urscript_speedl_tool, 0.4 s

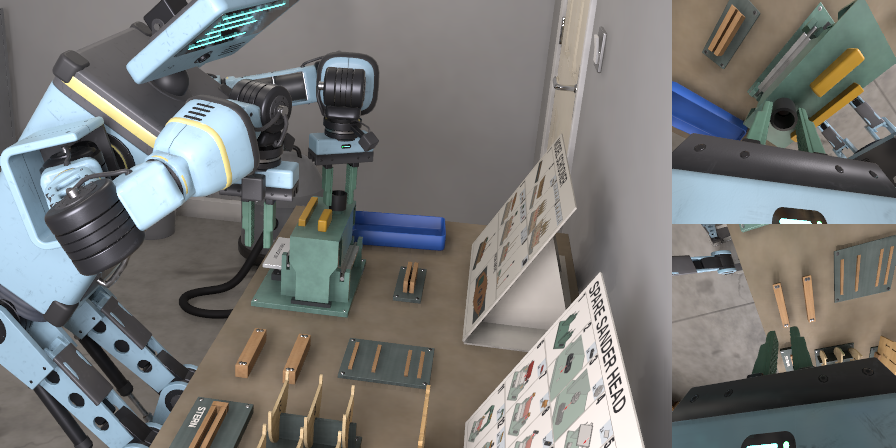R -94 545 1255, 0 100 0, 99 0 -17, 18. L 30 584 1552, -1 100 0, -94 -1 -35, 32. Base. Camera 752, 2 38 92, 100 -4 0

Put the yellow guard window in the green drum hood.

speedl(in_tool([0.000, 0.000, 0.000, 0.00, 0.00, 0.00]), a=5) # right
rq_move(214) # right
speedl(in_tool([-0.002, 0.001, 0.021, 0.00, 0.00, 0.00]), a=5) # left
rq_move(208) # left
set_base([0.000, 0.000, 0.000])
